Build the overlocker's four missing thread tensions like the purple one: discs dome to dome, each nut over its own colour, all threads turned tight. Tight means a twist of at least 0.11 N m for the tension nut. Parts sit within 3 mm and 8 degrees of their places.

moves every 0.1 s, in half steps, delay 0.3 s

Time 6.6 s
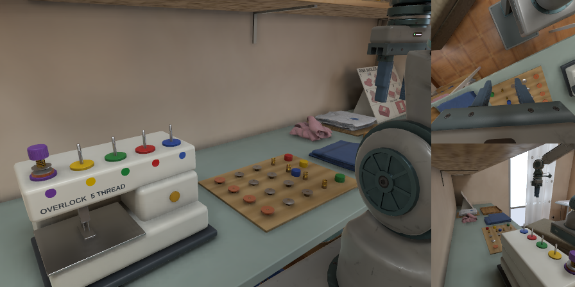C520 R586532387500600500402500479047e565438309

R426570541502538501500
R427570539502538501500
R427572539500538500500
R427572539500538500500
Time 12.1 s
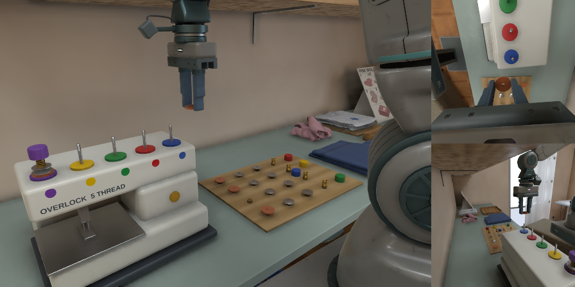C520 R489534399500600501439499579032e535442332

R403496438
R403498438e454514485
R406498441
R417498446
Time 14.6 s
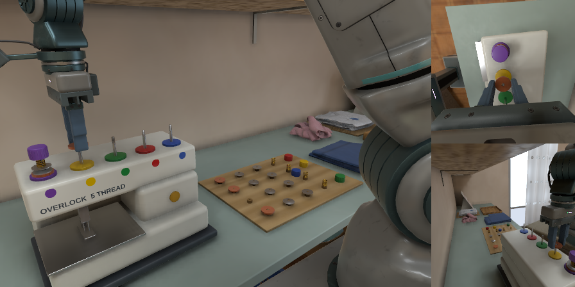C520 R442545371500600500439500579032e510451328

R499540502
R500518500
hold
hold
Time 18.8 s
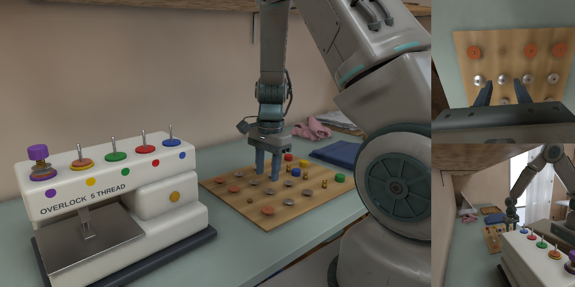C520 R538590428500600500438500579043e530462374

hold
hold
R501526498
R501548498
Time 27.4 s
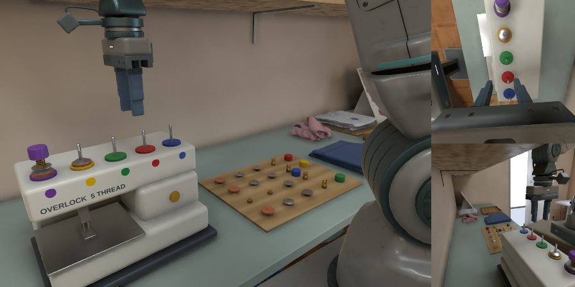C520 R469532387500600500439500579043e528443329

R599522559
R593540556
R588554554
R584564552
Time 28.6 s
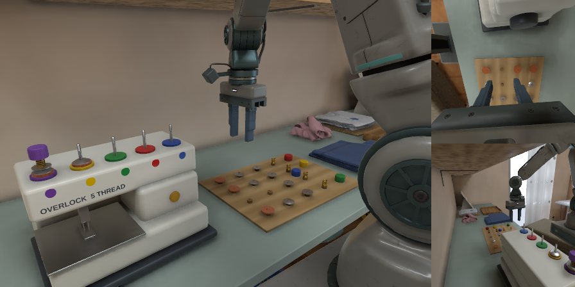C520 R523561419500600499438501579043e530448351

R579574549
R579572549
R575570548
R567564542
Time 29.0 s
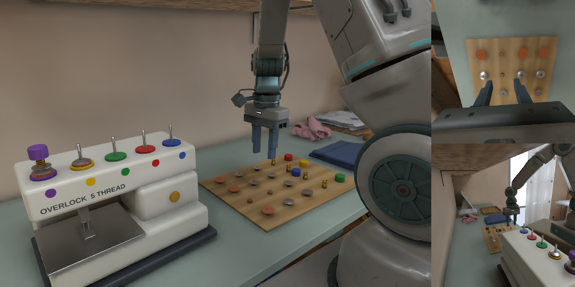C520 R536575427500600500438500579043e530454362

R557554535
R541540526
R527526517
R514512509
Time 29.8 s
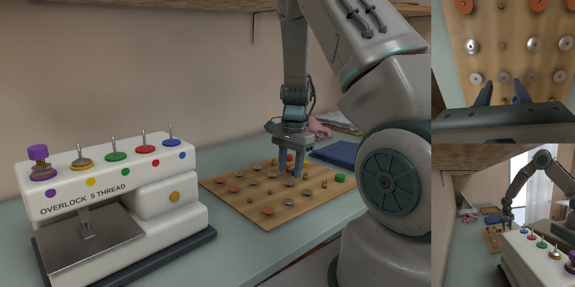C520 R556593439500600500438500579043e539468384

R498524499
R499546497
R501548498
R502528501
R500510500
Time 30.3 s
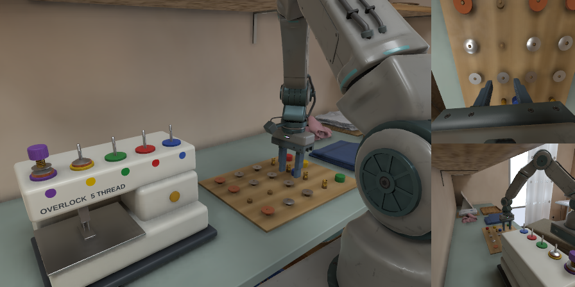C520 R556596439500600500438500579043e539471386

hold
R500500500
R500500500500500500477
hold
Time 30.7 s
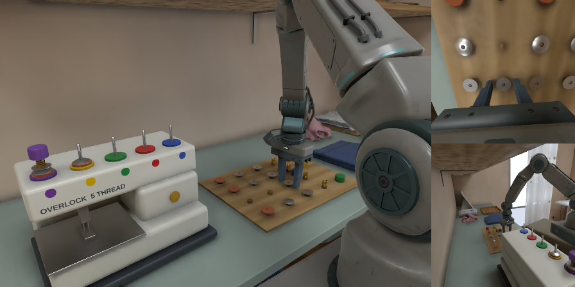C520 R556601440500600500438500579043e539473388

hold
hold
hold
hold
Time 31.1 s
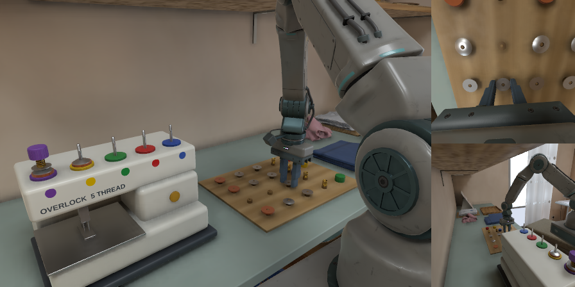C520 R556601440500600500438500579029e539473388

R500490500
R498478499e488488488
R492460494e485476475
R479444488
R460428477
R443420465
R432420457
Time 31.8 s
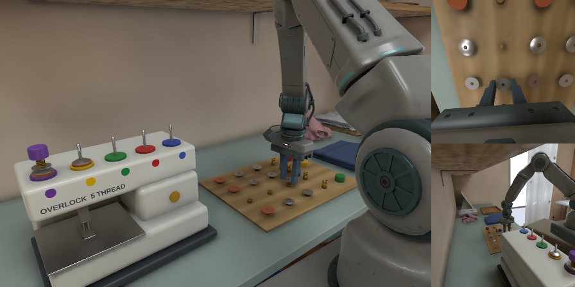C520 R555597439500600500438500579029e537471386

R428424456
R426426455
R422426453
R422428453
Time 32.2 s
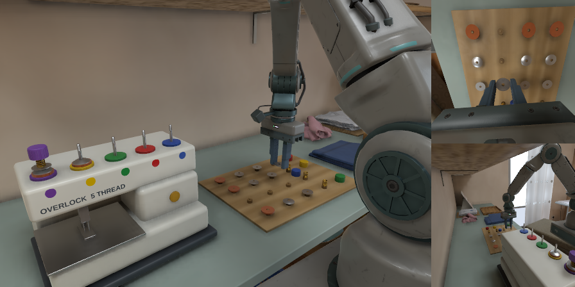C520 R545582433500600500438500579029e533460373

R422428453
R422430453
R422430453
R422430453
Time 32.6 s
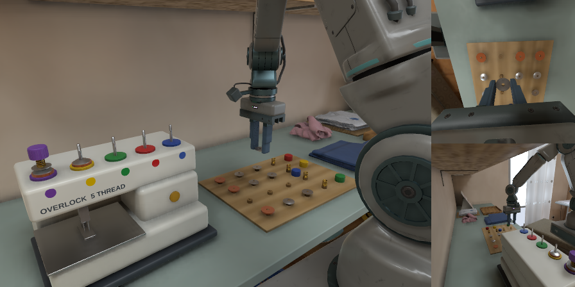C520 R529567424500600500438500579029e529451357

R422430453
R421430452
R421432452
R420436450
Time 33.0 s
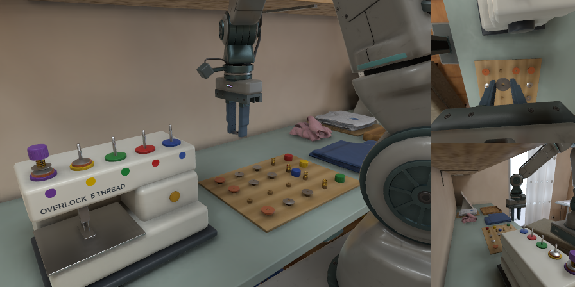C520 R514553415500600500439500579029e531445343

R416442448
R411456446
R406472441
R404484440
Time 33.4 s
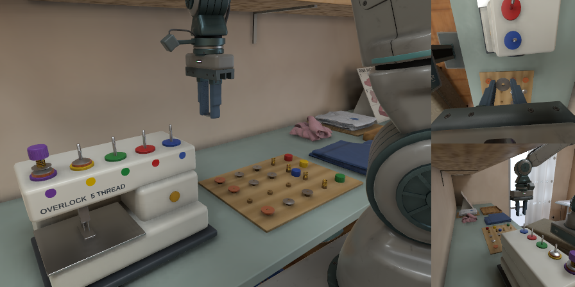C520 R498539405500600500439500579029e534442334

R402492440
R402498440
R401502441
R401502441
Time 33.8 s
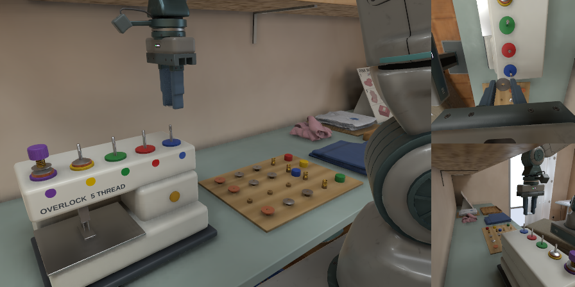C520 R477532392500600501439500579029e530443330

R403502442
R414502447
R428504456498500499500e455520488
R449502468e464516488
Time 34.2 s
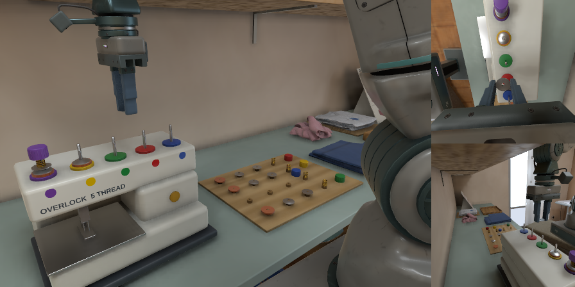C520 R459532382500600501439500579029e524445329

R464500477
R483498490
hold
hold
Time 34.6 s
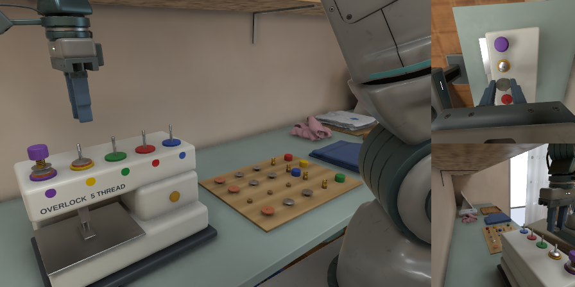C520 R444533372501600500439501579029e514448326

hold
hold
hold
R500524500
R500546500
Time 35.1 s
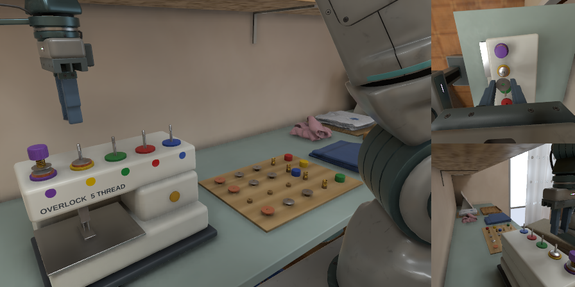C520 R442533371500600500439500579029e513449326

R499554502
R499542502
R502532501
R500524500
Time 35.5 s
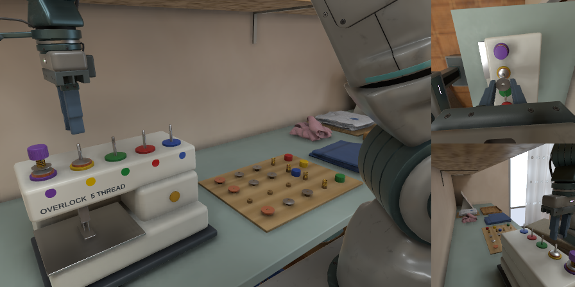C520 R442539371501600500439501579029e512450326

R500512500
hold
hold
hold
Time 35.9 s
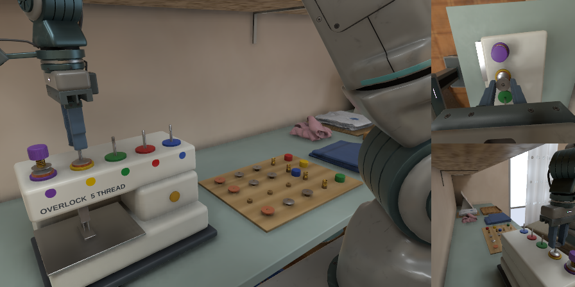C520 R442545371500600500439500579029e509451327

hold
R500520500
R500536500
R500536500
R500520500
R502508501
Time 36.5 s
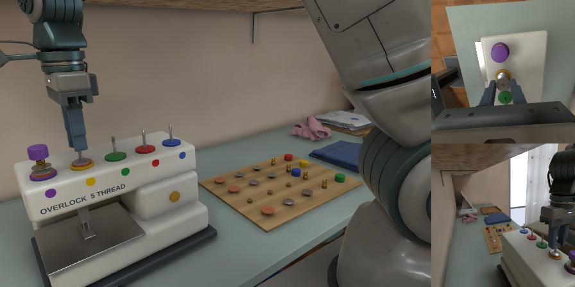C520 R442547371501600500439501579029e508452327

hold
hold
R500500500500500500511
hold
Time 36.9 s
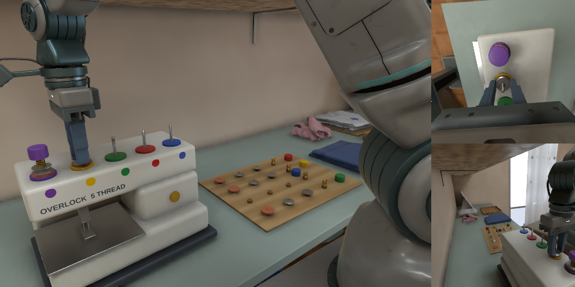C520 R442551371500600500439500579029e507453328

R500500500
hold
R500492500
R500478500
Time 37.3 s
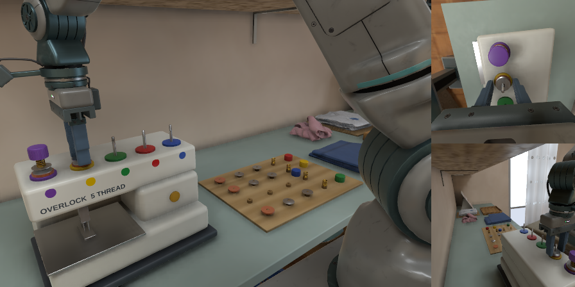C520 R442551371500600500439500579040e507453328

R504456502
R509434504
R530428516500500500488
R562438533
R589458550500500500500
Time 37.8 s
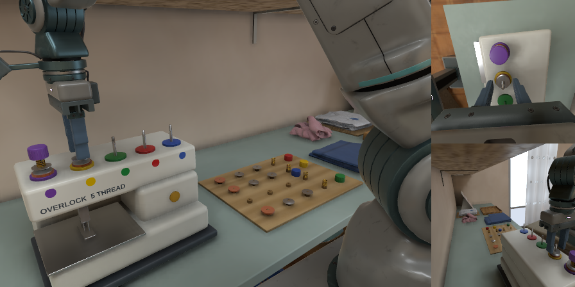C520 R442545371500600500439500579040e510451327

R604474557
R606486557
R606492557
R606496557
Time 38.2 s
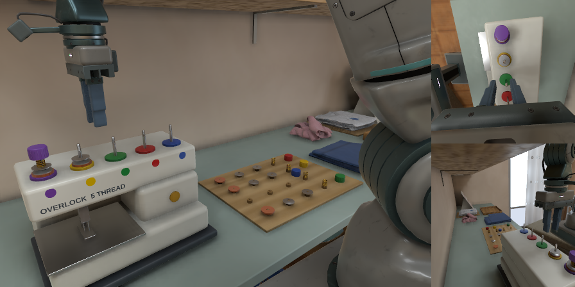C520 R453535377500600500439500579028e519446327

R606500557
R606510557
R604520557
R601534553
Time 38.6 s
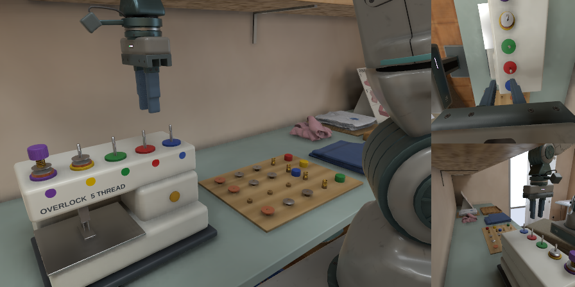C520 R474533389500600500438500579028e531442329

R597546551
R594556550
R593560547502500501500
R594562545
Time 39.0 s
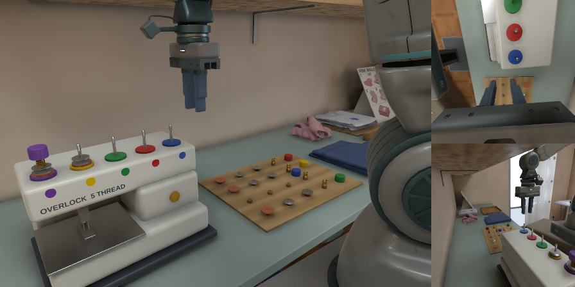C520 R498537401500600500438500579028e537441333

R594562544
R593564543
R593564541
R594564539
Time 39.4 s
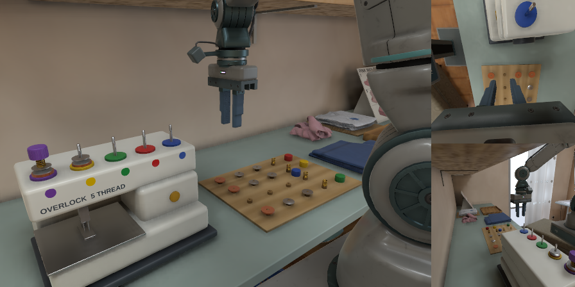C520 R514548409499600500438500579028e536443338

R595562537
R595564537
R594564539
R594564539
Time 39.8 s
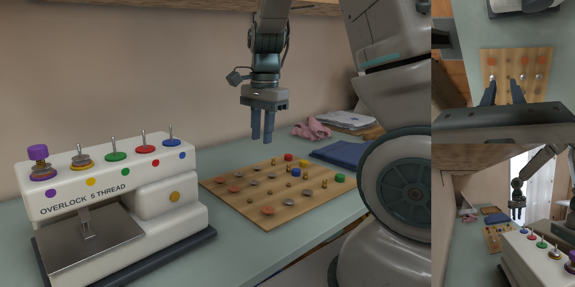C520 R536563418499600500438500579028e535448353

R594562539
R595562537
R595564537
R589560537
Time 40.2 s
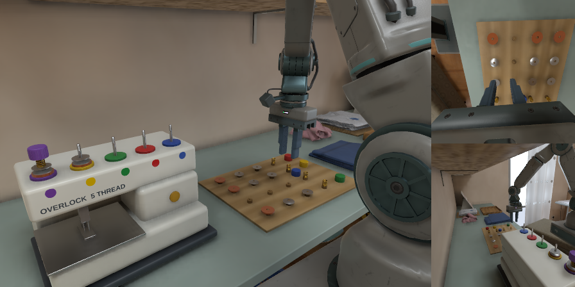C520 R555576426500600499438500579028e539455368

R578552532
R560540523e527536541
R541528517
R524516511
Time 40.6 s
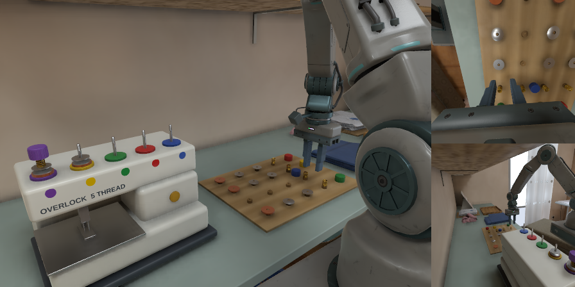C520 R573588433499600499438500579028e548465382

R511506505
hold
hold
hold
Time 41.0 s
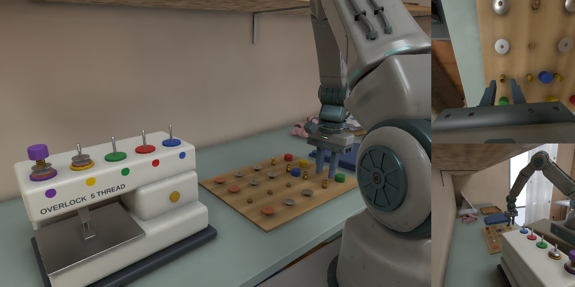C520 R581593436500600499438500579028e551469387

R498520499
R499538497
R499540497
R500524500
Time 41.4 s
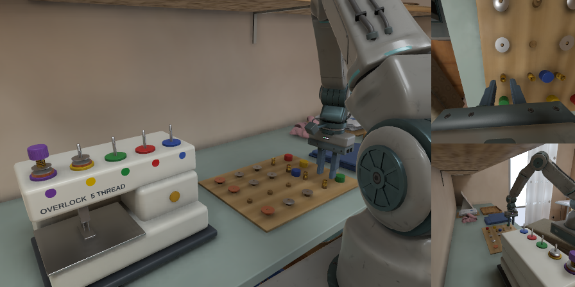C520 R581593436500600500438500579028e551469386

R498510499
hold
hold
R500500500501500498479
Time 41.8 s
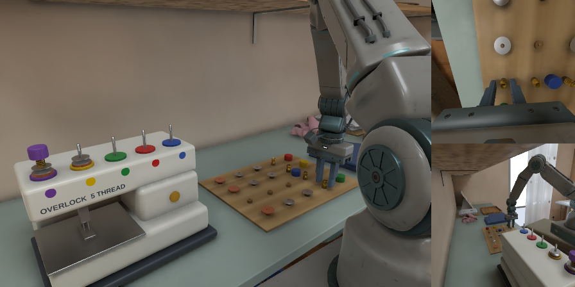C520 R581600436500600500438500579028e552473390

hold
R500500500
hold
hold
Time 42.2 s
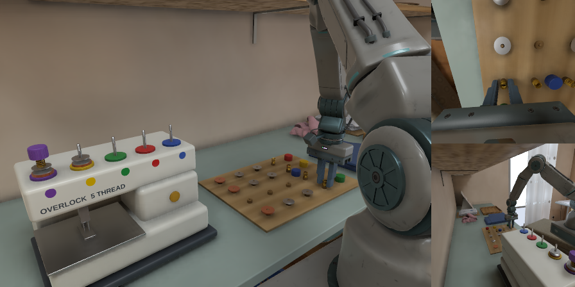C520 R581600436500600500438500579013e551472390

hold
R500490500
R498478499
R489460495
R474446490
R449432481
R427428471
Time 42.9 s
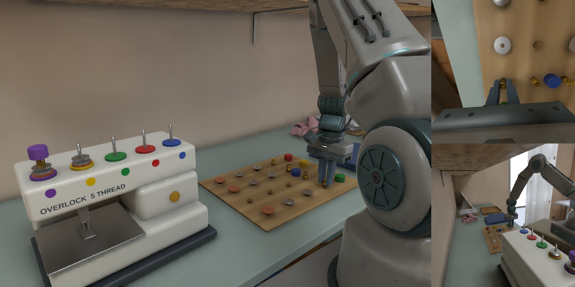C520 R581598436500600500438500579013e550470387

R413430464
R409434463
R408436462
R405438463
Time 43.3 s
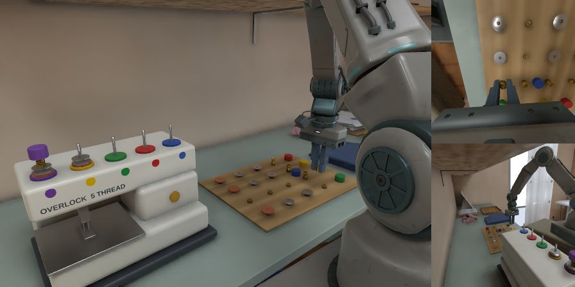C520 R569584431501600500438500579013e542460375

R405438463
R407438464
R408438462499500502500
R408440462
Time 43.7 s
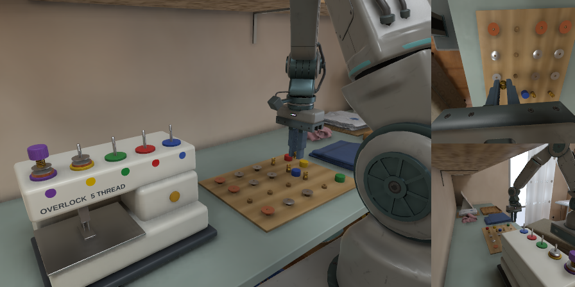C520 R553573425501600500438500579013e536453363

R406440461
R405438463
R406438461
R408440460
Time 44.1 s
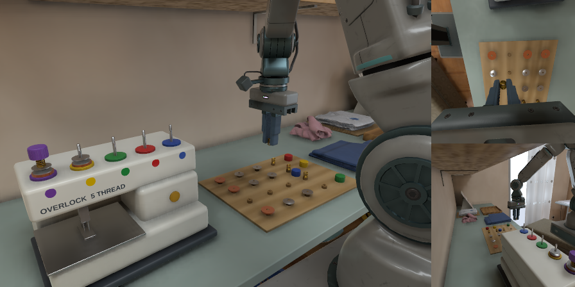C520 R532559416500600501438500579013e534445345

R408440455
R409442454
R407444453
R405450452
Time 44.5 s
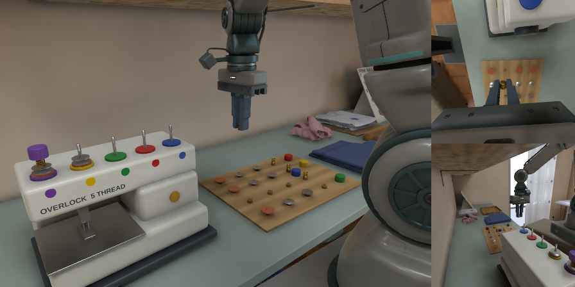C520 R515548410500600501438500579013e536443337

R403460449
R401470448498500499500
R398482444
R396492443
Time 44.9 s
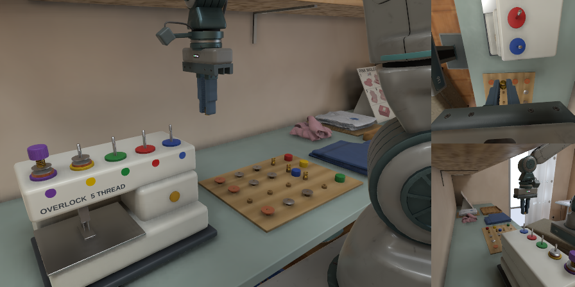C520 R496537400500600501438499579013e537441331

R396500443
R396502443
R396504443e444518487
R400504445
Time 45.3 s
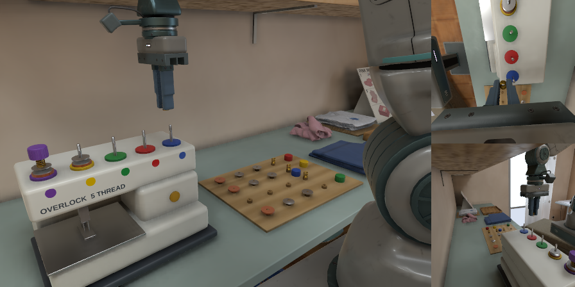C520 R476532389501600500439500579013e532442329

R411506450
R424508460
R445508470499500502500
R464506479
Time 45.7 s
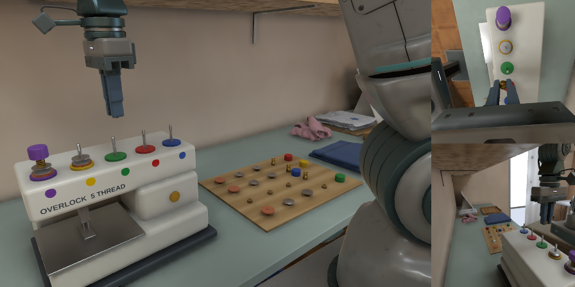C520 R455533378501600500439500579013e521446327

R483502490
hold
hold
hold
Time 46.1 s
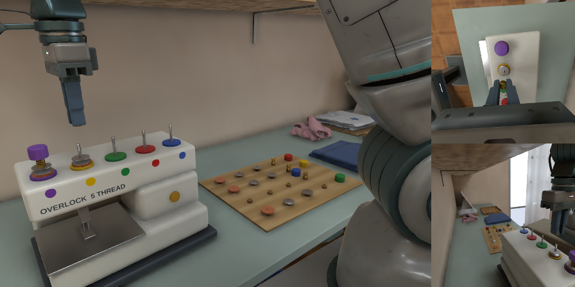C520 R442534371500600500438500579013e513449326

hold
R501512503
R501526503
R500536500
R500536500
